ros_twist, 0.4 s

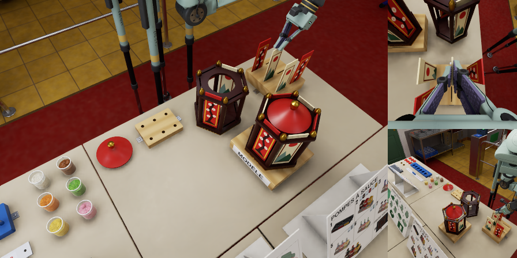R 650 30 229, -16 -50 -85, -96 29 1, 3. Base. Camera 893 -842 902, -33 44 -84, 78 62 2

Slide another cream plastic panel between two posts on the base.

twist: {linear: {x: 0.000, y: -0.038, z: 0.188}, angular: {x: 0.00, y: 0.00, z: 0.00}}
gripper: {position: 0.000}
cmd_vel: {linear: {x: 0.000, y: 0.000}, angular: {z: 0.000}}
